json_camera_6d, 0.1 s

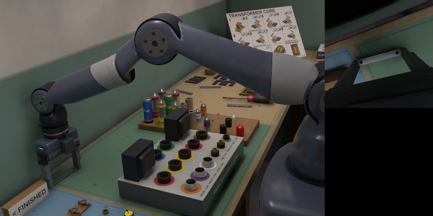R -271 181 992, 6 93 37, 50 -35 79, 95. Base. Camera 1329, -7 -93 -37
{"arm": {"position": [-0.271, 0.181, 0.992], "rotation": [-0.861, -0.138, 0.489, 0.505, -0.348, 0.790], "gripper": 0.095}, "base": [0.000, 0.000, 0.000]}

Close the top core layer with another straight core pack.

{"arm": {"position": [-0.272, 0.160, 0.983], "rotation": [-0.861, -0.139, 0.489, 0.504, -0.343, 0.792], "gripper": 0.086}, "base": [0.000, 0.000, 0.000]}
